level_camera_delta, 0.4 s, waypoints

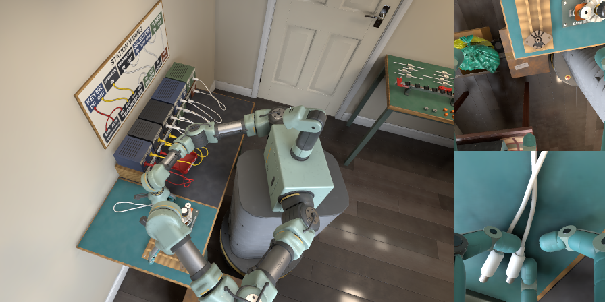R -238 1191 496, 0 100 0, 29 0 96, 24, tips 0 -19 132, 18 10 133, -17 10 133. L -117 880 225, 0 100 0, -5 0 100, 142, tips 0 82 147, 71 -41 147, -71 -41 147. Base. Camera 1190, 4 83 56, 100 -5 0

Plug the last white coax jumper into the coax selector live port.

R503503498500489500500t500500501i499500500m500500500 L500500500 B500500500
